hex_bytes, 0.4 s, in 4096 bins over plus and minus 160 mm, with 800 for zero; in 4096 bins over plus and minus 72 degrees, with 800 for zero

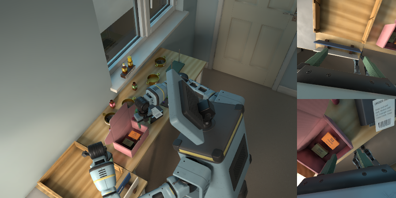R -106 1373 1001, 0 100 0, 86 0 51, 62. L -306 1247 614, 0 100 0, 52 0 86, 110. Base. Camera 2362, -4 75 67, 100 6 0

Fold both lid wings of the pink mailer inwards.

8CD82D799857867739AC47D28728E973A7B17395D1800800800
